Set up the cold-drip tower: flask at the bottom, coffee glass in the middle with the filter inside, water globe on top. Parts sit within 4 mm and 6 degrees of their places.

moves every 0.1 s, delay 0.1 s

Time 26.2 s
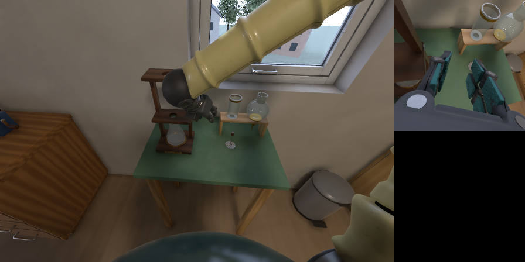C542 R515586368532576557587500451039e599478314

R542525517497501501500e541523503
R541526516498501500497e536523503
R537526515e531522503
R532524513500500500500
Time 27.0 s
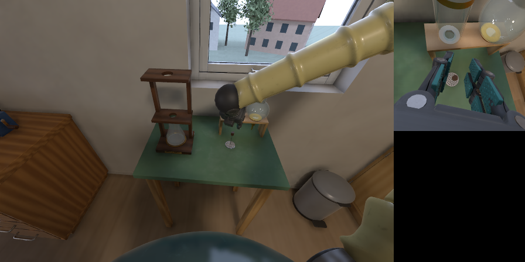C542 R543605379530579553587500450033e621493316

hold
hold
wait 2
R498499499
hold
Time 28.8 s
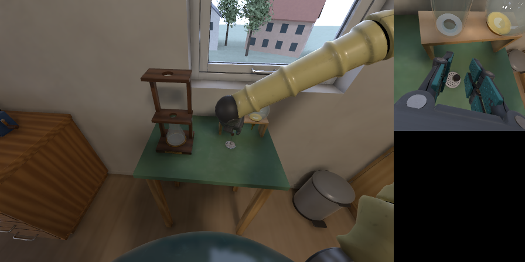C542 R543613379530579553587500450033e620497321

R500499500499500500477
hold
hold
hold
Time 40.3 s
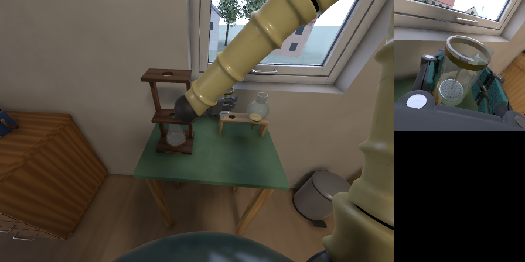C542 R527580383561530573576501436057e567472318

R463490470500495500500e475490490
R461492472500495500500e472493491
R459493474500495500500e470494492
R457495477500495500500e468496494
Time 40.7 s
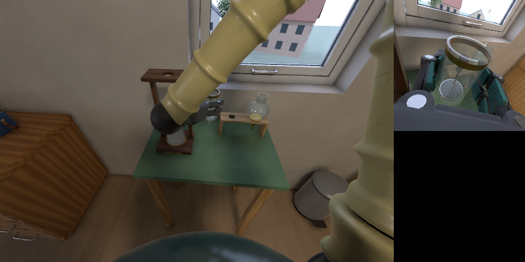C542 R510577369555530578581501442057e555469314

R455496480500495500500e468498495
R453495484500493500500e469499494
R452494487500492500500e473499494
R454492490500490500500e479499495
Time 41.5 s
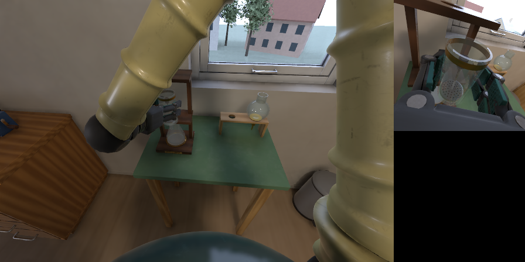C542 R474571359537530588592500461057e537467310

hold
hold
hold
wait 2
R500500500
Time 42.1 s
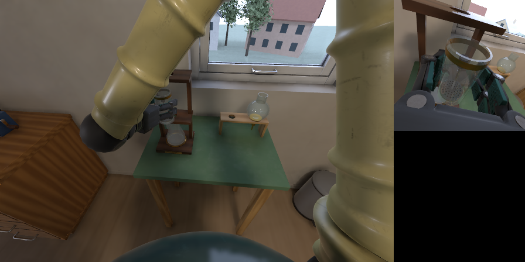C542 R473571359535530589593500463057e537467310

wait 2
R501500506
R501499513500500501500
R502499523e509505509
R503499531e511507513
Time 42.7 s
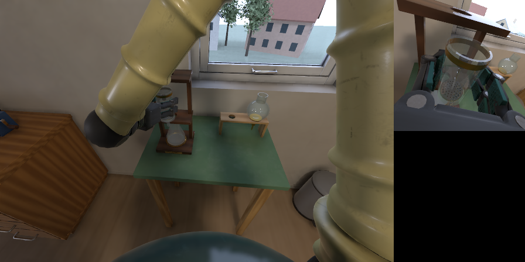C542 R474571365535530589593501463057e539468312

R503500536e510507513
R502500535e508507512
R502503528e505507511
R502508519500499500500e500507510
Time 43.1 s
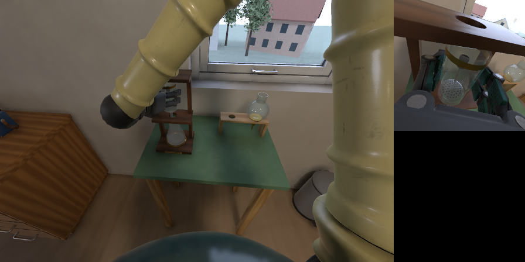C542 R475572380536530588593501462057e542472317

R500515510e495508510
R499520503e490509511
R499519500e490508509
R500514499e493506507
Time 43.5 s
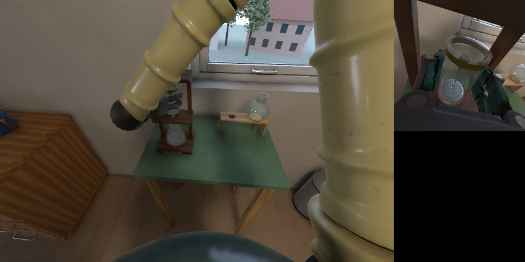C542 R475579383535530589593501463057e539476322

R500510499
R500508500
R500505500
hold
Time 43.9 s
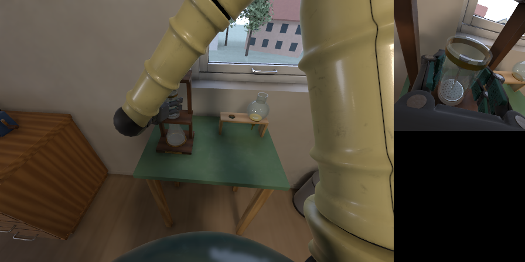C542 R475583383535530589593501463057e537477324

hold
R500500499500500500521
hold
hold
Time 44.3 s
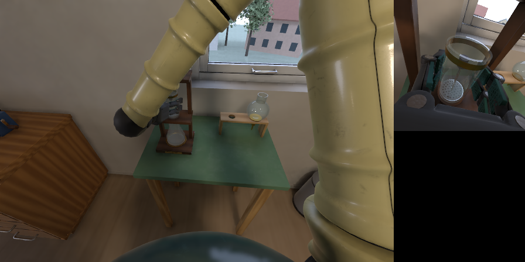C542 R475583383535530589593501463071e536477324

R500500500
hold
hold
R499500497
R497500491
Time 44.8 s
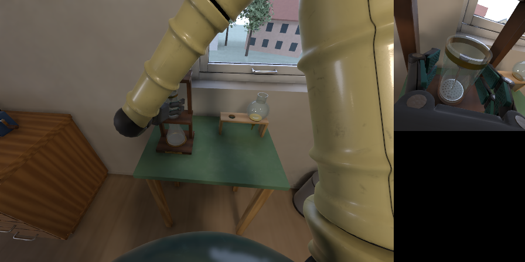C542 R475583382535530589593501463078e536477323

R492499480e492498495
R487499467e486497492
R488500463e484496490
R494499466499501500500e488495490
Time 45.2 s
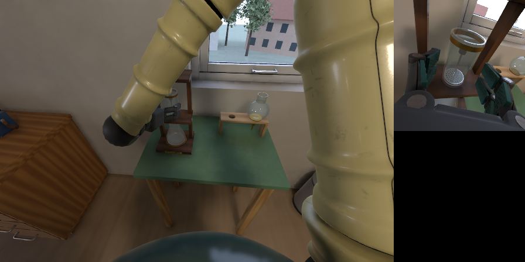C542 R471583370535530589593501463078e531476320

R506499474498503501503e499495493
R520498481498505502500e513494496
R534497488497506502494e527494498
R545496496496508502500e540493500
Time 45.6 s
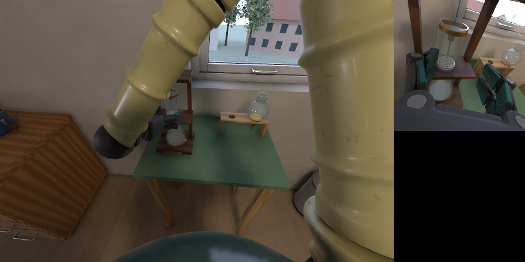C542 R479582361539534586591502458077e536473318

R551496504495508502497e548495501
R551497512495508503500e552498501
R549497518496507503500e552501501
R547497522497507502500e550503501
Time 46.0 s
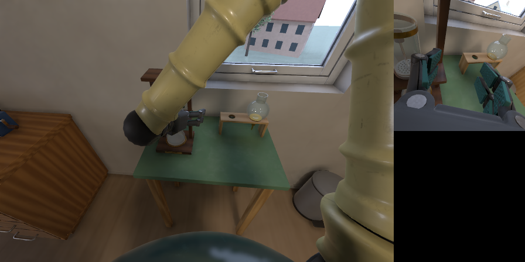C542 R500581365547541579585502448074e559472318

R546497524497506501500e549505500
R545497524497505501503e549506498
R546496522498505501497e548506495
R547496520498505501500e548507492
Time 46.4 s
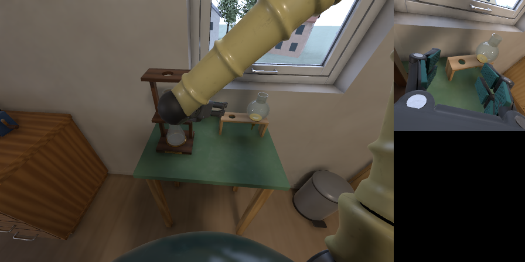C542 R521579376552545572581502441077e580474317

R548496519498504501494e548508490
R548497519498504501500e548509488
R548496517499503501500e547510486
R548496516499503501500e546511484
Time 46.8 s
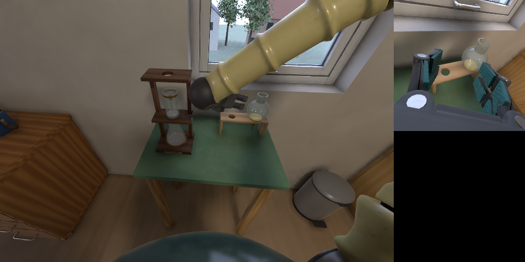C542 R543578384555548568577501436071e602478312

R547496515499503501500e543512483
R545497514499502500503e540513483
R536497511499502500500e532510486
R524497506500501500495e520507490
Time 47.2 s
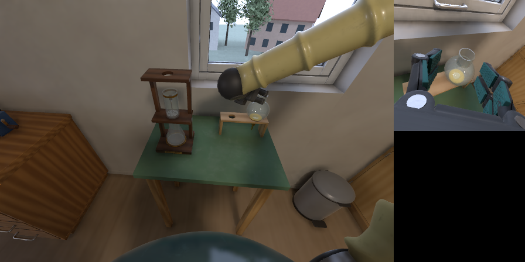C542 R562577390557551565575501434074e619484305

R512498503e511504494
R504499501
hold
hold
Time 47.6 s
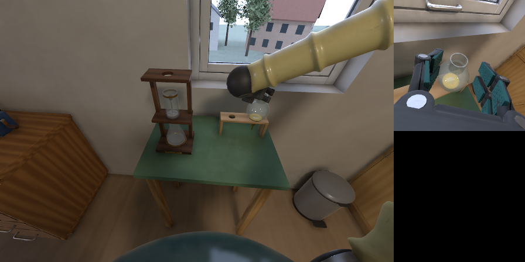C542 R566577391557550565575501434069e623485303

hold
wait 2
R502502503
R505505507
R510509512
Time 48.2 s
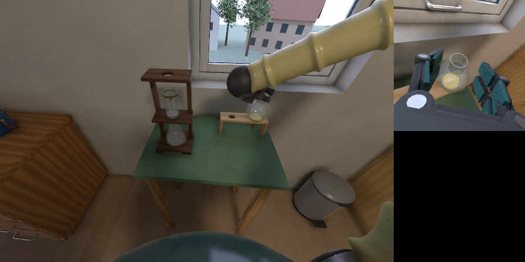C542 R566577392557550565575501434069e623486304

R513511515
R514512517e508511507
R514512516499500500500e509512507
R511509513
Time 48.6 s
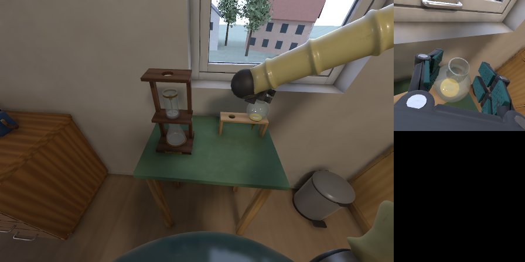C542 R572582399557550565575501433069e626490307

R506505508
R502502503501500500500
hold
hold
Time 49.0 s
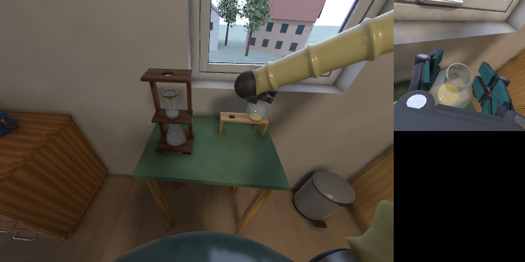C542 R575585402557551565575501433069e627491308

R500500499500500500466
hold
hold
hold
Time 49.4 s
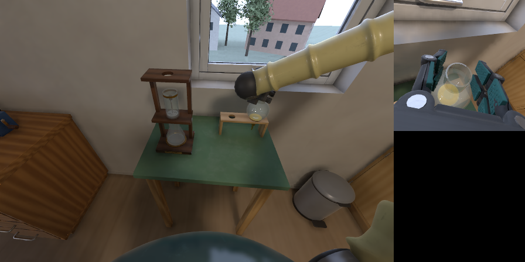C542 R575585402557551565575501433043e627491308

R499499500
R499493500
R500486500
R500473499e505494486
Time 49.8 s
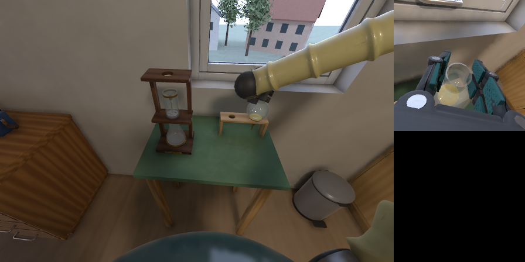C542 R575583402557551564575501433043e627490305

R499463499e506492482
R499460500e504490480
R499462500e502490481
R499471500e501493487
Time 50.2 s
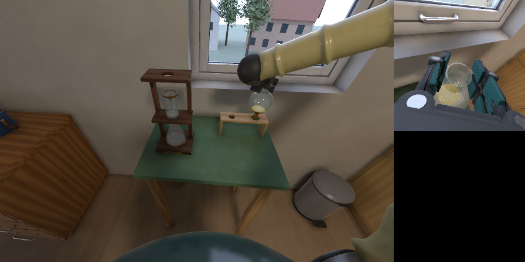C542 R575568402557551565575501434043e629486297

R499481500
R499492500
hold
R499498499
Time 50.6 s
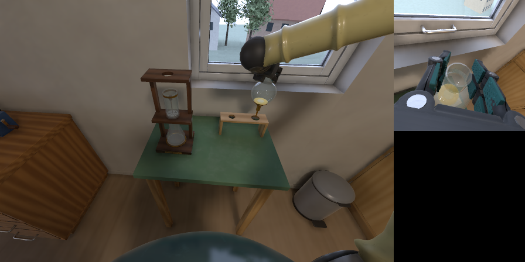C542 R575562402557551565575501433043e629485295

hold
hold
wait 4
R493494498
R485489497500499500500
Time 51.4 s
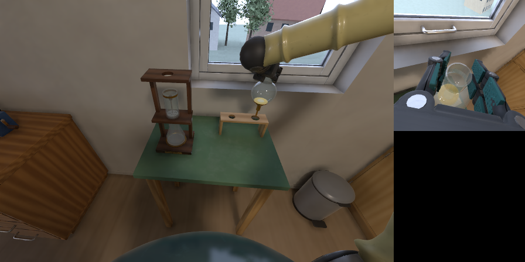C542 R574561401557551565575501434043e628484295

R474480495500497500500e489490497
R466473493500495500500e494497502
R461467492500494500500e503509511
R460466493501494500500e502509513
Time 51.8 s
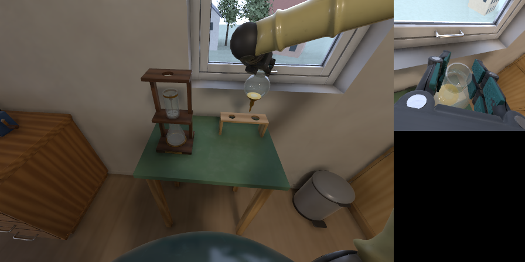C542 R560550399553551568579501439043e626483297

R460465493501493500500e497506512
R459463492501492499500e495502510
R460462492500492500500e490495504
R461462493500491500500e486488497
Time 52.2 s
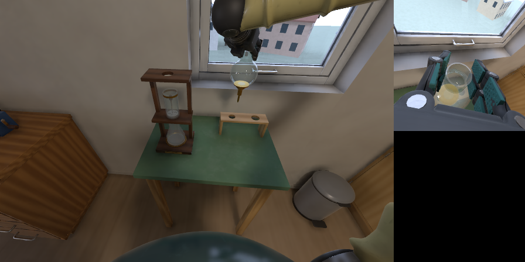C542 R543534396545551573585501448043e623483300

R461461493501490500500e490494502
R461460492501489500500e494500507
R464460493500489500500e493497503
R464460493501488500500e490492498
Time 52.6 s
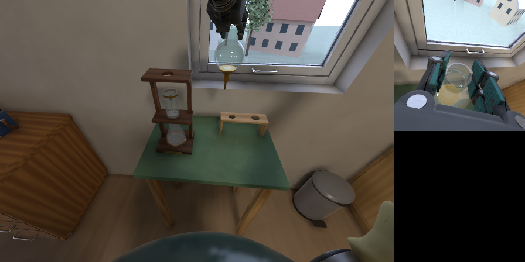C542 R526517392533552579592501462043e618481301

R461460492501488500500e487489496
R459463491501488500500e484489497
R456468492500489500500e479489500
R454473492500490500500e475488503
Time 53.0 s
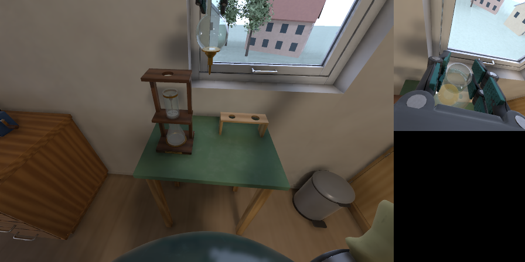C542 R508501389518551584598501478043e611476301

R450481492501492500500e470487505
R448488491501493500500e466487506
R449496491500495500500e463488506
R454502493500497500500e464490506
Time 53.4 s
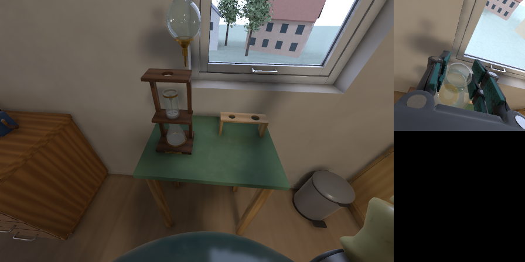C542 R486495385510551585599501488043e596470303

R466504495501498500500e473493505
R479504497e483496503
R492502498
hold
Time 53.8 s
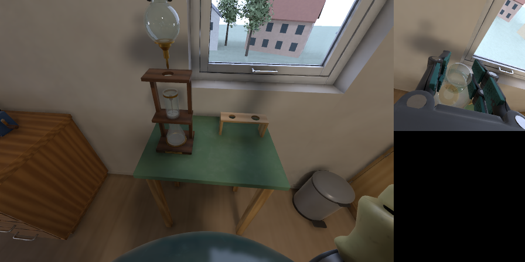C542 R475497384508551586599501490043e587468305

hold
R500505499
R500513499
R500524499e500504506
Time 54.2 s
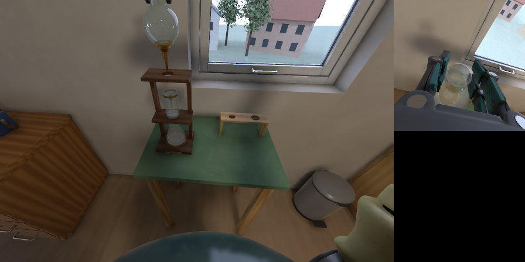C542 R475500384508551586599501490043e587468305

R500532499e500505509
R500535500e499505509
R499533499e498505509
R499526499
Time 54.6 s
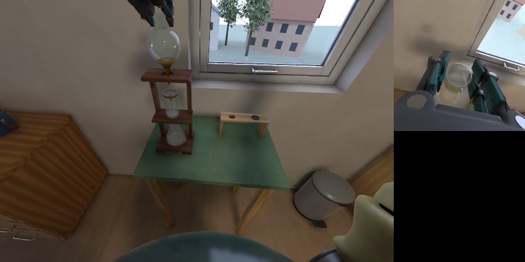C542 R475515383508550586599501490043e587470309

R500517500
R500511499
R500508498
R500504499
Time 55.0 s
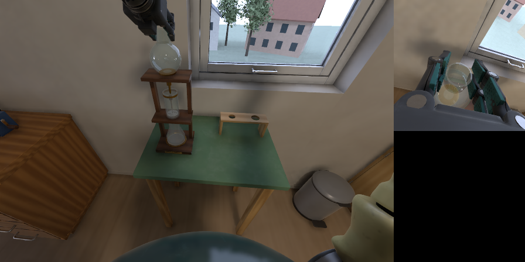C542 R475521383508551586599501490043e587471310

hold
hold
R499500500499500500500
hold
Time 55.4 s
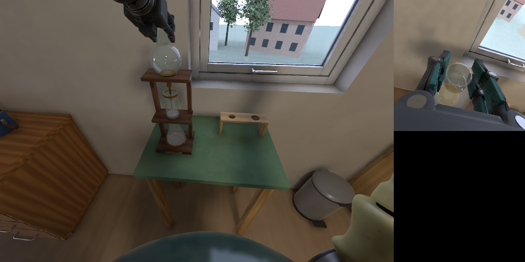C542 R475521383508551586599501490043e587471310

R499501500500500500525
hold
R500500500
hold
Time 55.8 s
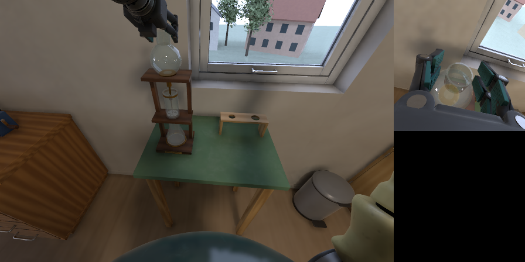C542 R475522383508551586599501490068e587471310

R500499499500500500504
R499497496
R498493490500500500511e501498497
R498487481e502495492
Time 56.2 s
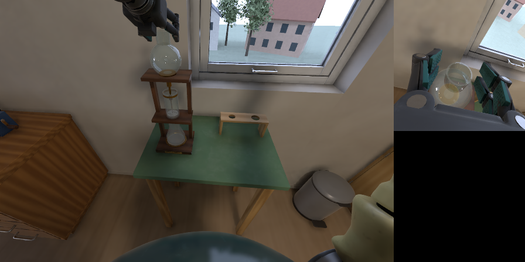C542 R475520381508551586599501490082e587471309

R498482473500500500515e501492485
R497478467e501490481
R496476464500500500515e500490482
R496477466e502497495
